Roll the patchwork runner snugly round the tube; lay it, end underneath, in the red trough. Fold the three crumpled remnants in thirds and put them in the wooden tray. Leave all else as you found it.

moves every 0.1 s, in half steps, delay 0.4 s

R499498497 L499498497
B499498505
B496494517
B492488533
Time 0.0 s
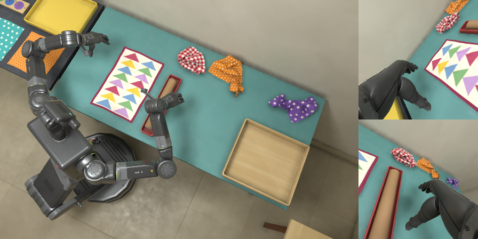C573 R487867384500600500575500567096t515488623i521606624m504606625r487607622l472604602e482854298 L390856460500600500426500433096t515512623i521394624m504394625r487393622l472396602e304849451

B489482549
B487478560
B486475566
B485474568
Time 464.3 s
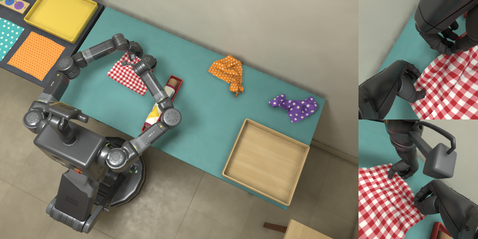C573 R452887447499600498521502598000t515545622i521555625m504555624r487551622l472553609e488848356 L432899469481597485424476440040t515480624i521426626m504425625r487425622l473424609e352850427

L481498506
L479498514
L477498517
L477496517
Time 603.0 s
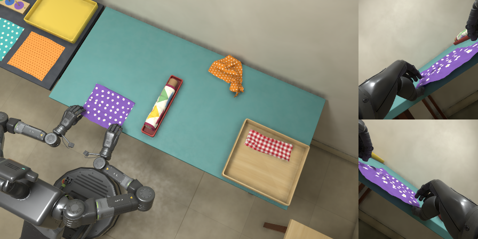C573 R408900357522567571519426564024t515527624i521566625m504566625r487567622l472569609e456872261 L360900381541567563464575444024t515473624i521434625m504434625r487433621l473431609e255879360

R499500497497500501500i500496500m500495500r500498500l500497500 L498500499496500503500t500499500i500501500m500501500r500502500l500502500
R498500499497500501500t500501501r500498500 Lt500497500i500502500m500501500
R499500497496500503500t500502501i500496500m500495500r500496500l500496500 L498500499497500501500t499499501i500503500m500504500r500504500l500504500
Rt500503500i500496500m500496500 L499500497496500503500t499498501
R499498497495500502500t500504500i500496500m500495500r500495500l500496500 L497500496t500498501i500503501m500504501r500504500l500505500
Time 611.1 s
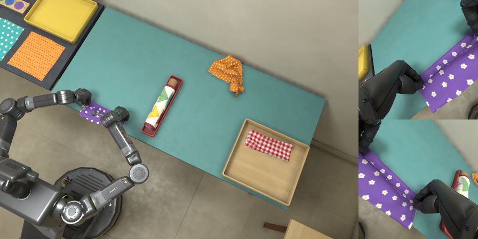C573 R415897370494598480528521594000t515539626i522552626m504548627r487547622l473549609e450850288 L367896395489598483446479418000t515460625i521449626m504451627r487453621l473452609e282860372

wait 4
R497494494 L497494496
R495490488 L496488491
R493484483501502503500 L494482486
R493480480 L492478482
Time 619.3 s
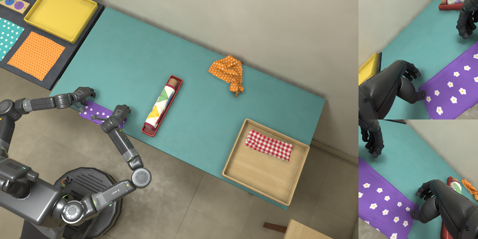C573 R416895375498600503529497596043t515518624i521576625m504576625r487576622l472578609e453852284 L370895399504600500445502417043t515482624i521424625m504424625r487423621l472422609e277862372

R477496458526496494500t500499500 L484496453522504485500l500499500
R474498459524496493500t500499500m500501500r500501500l500501500 L483496452522504485500t500501500i500499500m500499500r500499500l500499500
R474498459524496493500e508518464 L483498452522504485500
R476500460526496494500t500499500m500501500r500502500l500502500e507518465 L483500455522504485500t500502500i500499500m500499500r500499500l500499500
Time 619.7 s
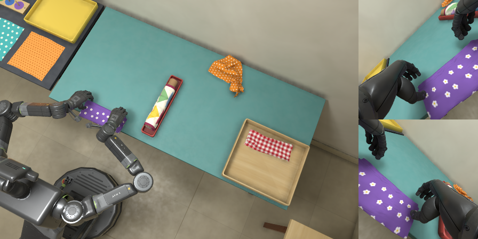C573 R413891370504598518526482595045t515517624i521577625m504577625r487577622l472579609e455853279 L369892392510598514444517419045t515483624i521423625m504423625r487423621l473421609e273864371

R479504464526496494500 L486504458520504484500
R481512467525496495500t500498500i500501500m500501500 L488512464519504485500i500499500m500499500r500499500l500499500e475526484
R485514476525496495500 L490516472520504484500e475526480
R487522477526498494500i500502500m501501500r500501500l500501500 L492522473520504484500t501501500i500498500m500499500r500498500l500499500e476532478
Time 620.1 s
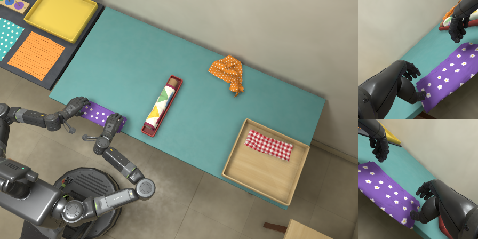C573 R408891363508593535522464591047t515516624i521578625m504578625r487578622l472580609e457857271 L366891384521593529445536425046t514484624i521422625m504422625r487422621l473420609e266868368

R488526480526498494500 L492524477520502484500m500499500l500499500e477536474
R489524483526498494500t500499500m500502500r500501500 L494524481520502484500t500502500m500499500l500499500
R490524485526496494500m500501500 L495524484520502484500t500501500m500499500l500499500
R493526487525498495500t500499500i500501500m500501500r500501500l500501500 L496526486520504484500t500501500i500499500m500499500r500499500l500499500
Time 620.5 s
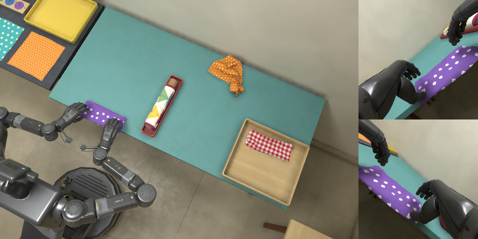C573 R405893358510585551518448583049t515514624i521579625m504579625r487579622l472582609e458863264 L364893377532586541448552432049t514485624i521421625m504421625r487421621l472419609e261873365

R497524494522498496500 L497524494519502485500
R498522499521500495500t500499500m500501500 L498524499516500488500t500501500m500499500l500499500
R501520503516500495500 L501520503513500489500
R501518503514500496500 L501518503512500490500
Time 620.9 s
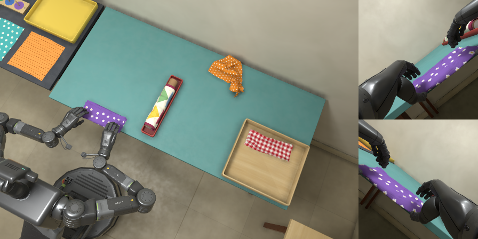C573 R403898355513575565515433573051t515514624i521580625m504580625r487580622l472582609e457871258 L364898374541575551453566441051t515487624i521420625m504420625r487419621l472417609e257880360

R502512501510500498500 L501512503508500493500
R500508500507500499500 L499508502506500494500
R500502500505500498500 L499504502504500497500
hold
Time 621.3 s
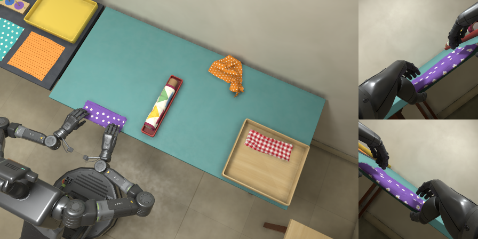C573 R403902355514565574513424564053t514513624i521581625m504581625r487581622l472583609e454877254 L364902375548566558459575449053t515487624i521419625m504419625r487419621l472416609e254886355

hold
hold
R501498503 L501496503501500498500
R503498506 L503496506
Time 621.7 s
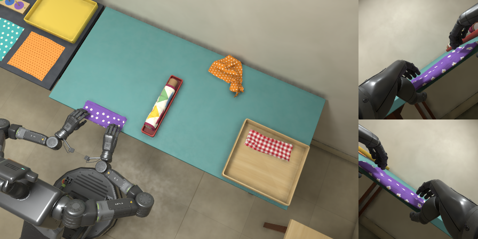C573 R404904356515561577512421560053t514513624i521581625m504581625r487581622l472583609e453879254 L364904375550562561461578452053t515487624i521419625m504419625r487419621l472416609e254888353

R506498510502500501500 L505498512503500499500e505496507
R507500513504500500500 L506498514504500497500e507496508
R508500515 L508498515
R508498515503500499500t501501500r501499500l500499500 L508496515502500496500t500499500i500501500r500501500l500501500
R505494512i500499500m500499500 L505494512m500501500
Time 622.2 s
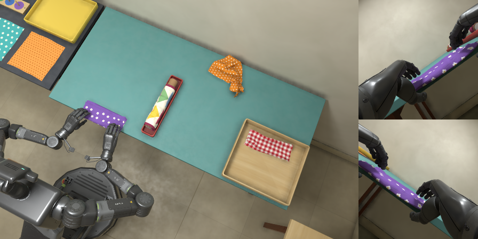C573 R404904357515561578512421560053t514513624i521581625m504581625r487581622l472583609e453879254 L365904376550561561461579452053t515487624i521419625m504419625r487419621l472416609e254888353

R503492506t500503500i500497500m500497500r500497500l500498500 L502492508t500497500i500503500m500503500r500503500l500502500
R501488503t500503500i500499500m500499500r500497500l500497500 L501488503i500501500m500501500r500503500l500504500
R499484497t500507500i500497500m500499500r500495500l500495500 L498486499t500493500i499503500m500501500r500505500l500506500
R498484495497500501500t500504500i500496500m500496500r500496500e508484502 L496484495498500504500t500496500i500505500m500505500l500503500
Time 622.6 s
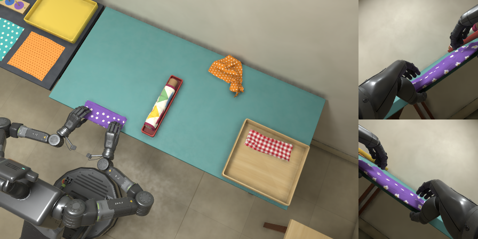C573 R406904360515560579512420558053t515513624i521581625m504581625r488581622l472583609e453880255 L366904380551560562463580454052t515487624i521420625m504419625r487419621l472417609e255887355

R498484495495500502500t500504500i500493500m500492500r500495500l500496500 L496484495495500504500t500494500i500508500m500508500r500505500l500504500
R498488495493500501500t500503500i500496500m500490500r500495500l500495500 L496486495495500504500t500502500i500505500m500505500r500505500l500505500
R498490495493500501500t500503500i500496500m500495500r500495500 L496488495495500504500i500505500m500505500r500505500
R500490496t500503500i500497500m500495500r500495500l500495500 Lt500504500i500505500m500505500r500505500l500505500
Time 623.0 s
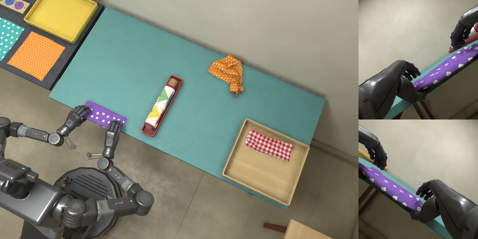C573 R406902361515560579512420559045t515518624i521578625m504579625r488576622l472578609e453879255 L366902380551560562463580454046t515483624i521423625m504421625r487424621l472422609e255887355

R499492497497500501500t500503500i500497500r500496500l500495500 L499494497496500503500m500505500r500504500l500504500
Rt500504500i500497500 L499496497t500496500i500501500m500500499r500505500l501506500
Rt500504500i500497500 Lt500490499i500502499m500500499r500504500
Rt500501500i500501500r500498500l500498500 Lt500495500i500501500m500502500r501500500l501500500
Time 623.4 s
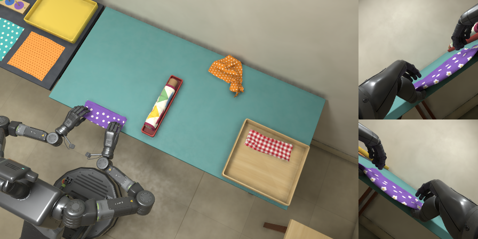C573 R406900360514563576512423562034t515522624i521572625m504570625r488570622l472573609e455876256 L366900379549563560460578451038t515483624i521430625m504429625r487430621l472427609e255885356

Rt500504499i500499500m500498500r500496500l500496500 Lt500495500r500498500l500498500
Rt500501500m500499500r500501500l500501500 Lt500496501r500498500
Rt500502500i500500501r500498500l501498500 L498498499t500499500i500501500m500499500r500502500l500502500
Rt500506499i500498500m500499500 Lt500495499i500504499m500502500r500507500l500507500
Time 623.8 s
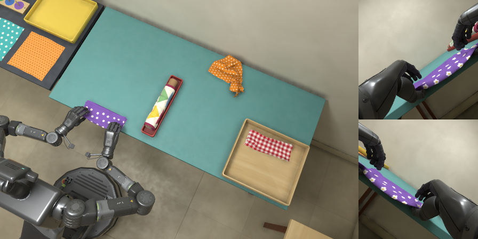C573 R406900360514564575513423563027t515526624i521568625m504567625r488567622l472569609e455875256 L366900379548564559459576450030t515478624i521434625m504431624r487435621l473433609e255884357

Rt499500500i500501500r499500500l500500499 Lt500498500i500499500m500500501r500499500l500499500
Ri500498500m500501500r500503500l500503500 Li500498500r500497500
Rt500497501i500499500 Lm500499500
hold
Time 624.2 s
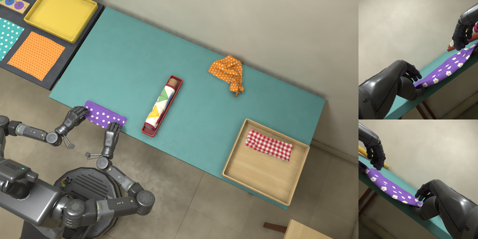C573 R406900360514564575513423563024t516528624i521568625m504566625r488565622l473566609e455875256 L366900379548564559459576450025t515475624i521434625m504433625r488435621l473433609e255884357

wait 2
R499496497498500499500t500502500i500498500m500498500r500498500l500498500 Lt500499500i500502500m500502500r500502500l500502500
R499496497497500501500t500505499m500499500r500495500l500495500 Lt500496499i500501500m500501500r500505500l500506500
R499496497496500500500t500503500i500499500m500498500r500498500l500498500 L496498498499500502500t500491498i500503499m500502499r500505500
Rt500502500m500499500r500496500l500496500 Lt500491498i500503499m500502499r500504500
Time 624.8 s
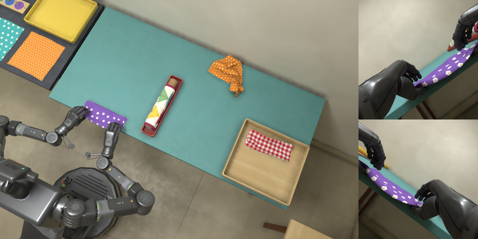C573 R406900360514564575513423563024t515527624i521566625m504566625r488567622l473569609e455875256 L366900379548564559459576450024t515472625i521433625m504433625r487433622l473431609e255884357

R497498496497500501500t500506498i500497499m500498499r500497500l500497500 L496498498499498502500t500494499i500502500
R497498496497500501500t500503500i500496500m500496500 L498498499499498502500
Rm500496500 L498498499496500503500t500496499l500501500
R499498497496500500500t500501501i500497501m500496501r500498500l500498500 Lt500496499i500502499m500501500r500501500
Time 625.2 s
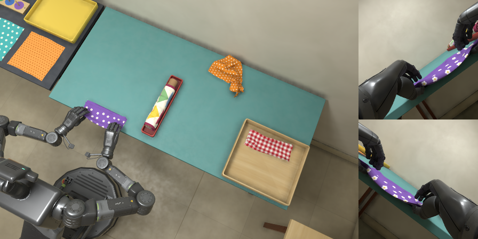C573 R406900359514566574512425565019t515531624i521565625m504565625r488563622l473565609e455875256 L365900379548565559459576449018t516469624i521436625m504435625r487438622l473436609e255884357

Rt500499500i500501500m499500500r500496500l500496500 L497498496496500503500t499503502i500500501m500501501r500502500l500503500
R499498497496500500500t500505498i500497499m500499499r500495500l500495500 Lt499501502i500502501m500503501r500504500l500504500
R499498497t500501500i500497500m500497500r500498500l500498500 L499498497496500503500t500500502i500503501m500504501
R499498497496500500500i500499500m500499500r500498500l500499500 L498498499496500503500t500495500i500506500m500505500r500505500l500504500
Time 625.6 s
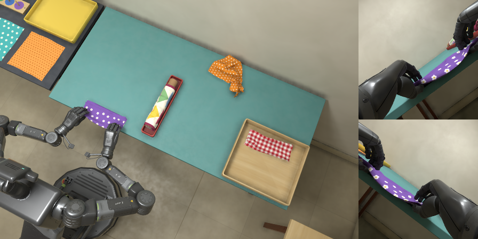C573 R406900359514567573513426566012t515534624i521561625m504561625r488560622l473562609e455874256 L365900379547567558458574448012t516464623i521437625m504436624r487439622l472437609e255884357

R499498497495500502500t500504499i500498499m500499500l500499500 L496498498496500503500t500494500i500506500m500506500r500505500l500506500
R499498497t501512497i500494498m500497499r500498500l500498500 Lt500499500i500506500m500506500r500505500l500506500
Rt501513496 L499500497499500502500t500502500i500506500m500506500r500505500l500506500
Rm500497499 L499498497i500507499m500506499r500505500l500505500
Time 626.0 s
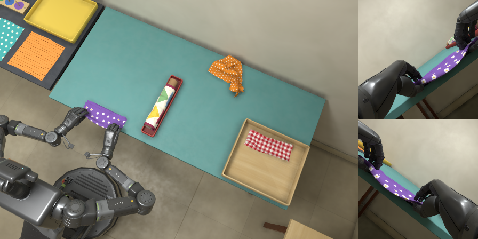C573 R406900359514569571513428568007t515536624i521558625m504558625r488556622l473558609e456874256 L365900379545569556457572446009t515464625i521440626m504440626r487443622l472441609e255884357

Ri499495498m500497499r500498500l500498500 Li500507498m500506499r500504500
Ri499494498 Lt500497499i500503499m500501500
Rt501508497 Lt501490497i499503498m500500499
Lt501485496i499506498m500501499
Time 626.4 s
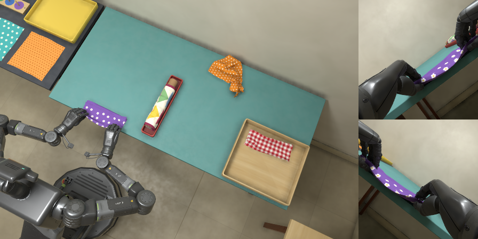C573 R406900358513571569513429570000t516543622i521557625m504556624r488554622l472556609e456873256 L365900379544570556456571445000t515463625i521447626m504447626r487450622l472449610e255883358

Lt501483494i499508497m500503498
hold
Lt502484494i499510496
hold
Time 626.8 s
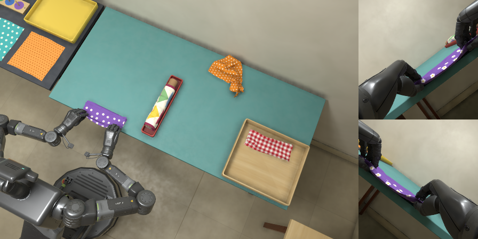C573 R406900358513571569513429570000t516543622i521557625m504555624r488552622l472554609e456873256 L365900378544570556456571445000t515463625i521449625m504450625r487453622l472451610e255883358

Lm501503499
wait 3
R500492500 L500494500
R501486503 L501486503
R502476508498500499500 L502476508497500501500
R505472512 L503472511e506478514
R507468513 L505468512
R507468513497500501500 L505468512499500502500
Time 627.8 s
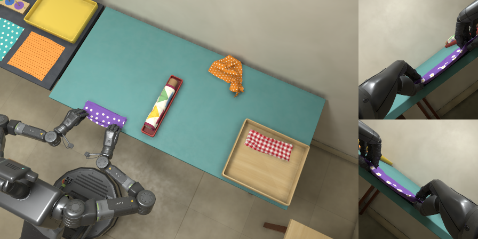C573 R406900358513571569513429570000t516543622i521557625m504555624r488552622l472554609e456873256 L365900379544570555456571445000t515461624i521448626m504450625r487453622l472451610e255883358

R507464513 L507466513
R506462514 L506462514499500502500
R508460515e505474516 L505462516497500501500
R507460517497500501500 L507458517
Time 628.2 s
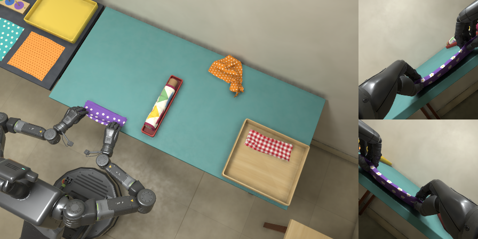C573 R407895361513571569513430570000t516543622i521557625m504555624r488552622l472554609e457871258 L366895381544571555456570444000t515461624i521448626m504450625r487453622l472451610e256880360

R508458518 L508458518497500501500
R508456518497500501500 L508456518e511468517
R508456518 L508456518499500502500
R507454517498500499500 L507456517499500502500
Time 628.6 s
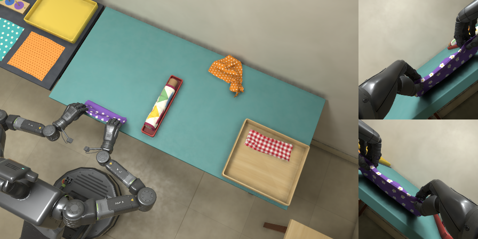C573 R409889364513572568513431571000t516543622i521557625m504555624r488552622l472554609e458867260 L367889384543572554455569443000t515461624i521448626m504450625r487453622l472451610e257876362

R507452517498500499500 L508452515
R507450517497500501500 L508448515499500502500
R506446514 L508444515499500502500
R506442514e503464515 L506444514
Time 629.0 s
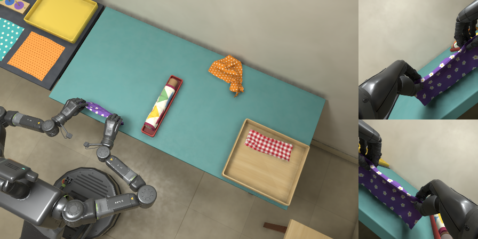C573 R410881367513574566514432572000t516543622i521557625m504555624r488552622l472554609e459861263 L369881388543574553454568443000t515461624i521448626m504450625r487453622l472451610e259870366

R507442513498500499500 L506442514497500501500
R507442513 L504442514e509460514
R504440514497500501500 L506438514
R504440514497500501500 L505442512499500502500
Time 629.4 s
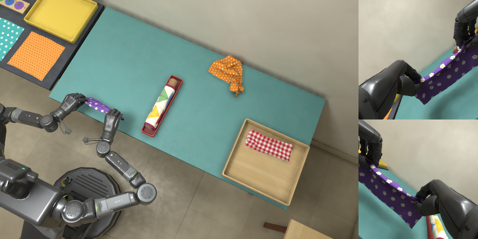C573 R412871371512575565514434573000t516543622i521557625m504555624r488552622l472554609e459856266 L370871391542575552453567442000t515461624i521448626m504450625r487453622l472451610e262865368

R505444512 L505446512
R506452510 L504452509
R505462507 L502462508499500502500
R502472505500500500500 L502472505
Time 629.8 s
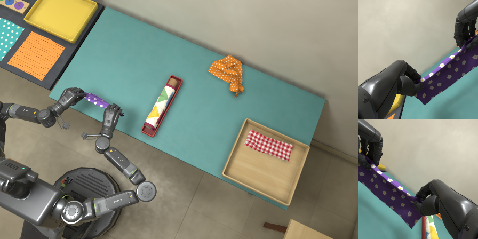C573 R413860374512576564514435574000t516543622i521557625m504555624r488552622l472554609e460849269 L372860394541575551453566441000t515461624i521448626m504450625r487453622l472451610e264858371

hold
hold
hold
hold
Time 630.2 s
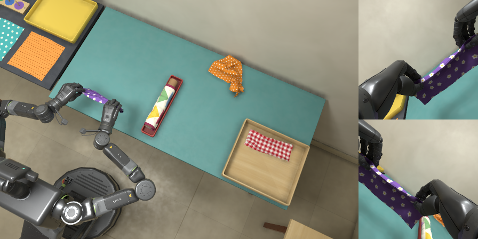C573 R414851376512576563514435575000t516543622i521557625m504555624r488552622l472554609e459844271 L373851396540576550452564440000t515461624i521448626m504450625r487453622l472451610e266853372

hold
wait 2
B500497500
B501493500
L502496496 B502487500
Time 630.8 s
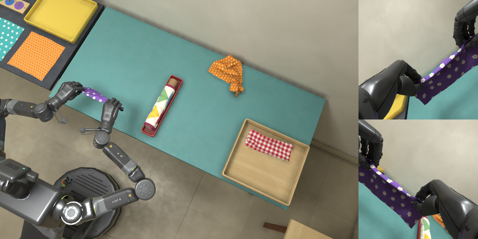C573 R415849377512576563514435575000t516543622i521557625m504555624r488552622l472554609e459844271 L373850397540577550452564440000t515461624i521448626m504450625r487453622l472451610e267852373

B502482500
B502477500
B503472501
B504467501
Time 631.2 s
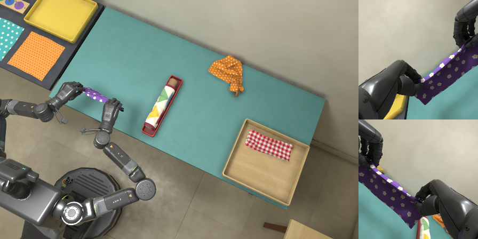C573 R416849376512576563514435575000t516543622i521557625m504555624r488552622l472554609e460844271 L374850396540577550452564440000t515461624i521448626m504450625r487453622l472451610e268852372

B504463501
B504459500
B505454500
B506450501
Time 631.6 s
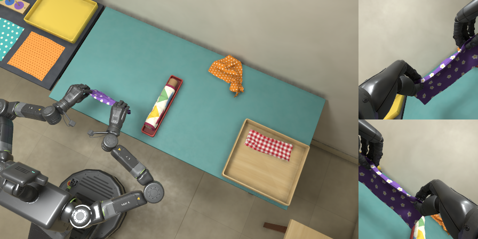C573 R426849373512576563514435575000t516543622i521557625m504555624r488552622l472554609e470844268 L385849393540577550452564440000t515461624i521448626m504450625r487453622l472451610e277852369

B506447501
B506444501
R499496497 B506440501
B507438501
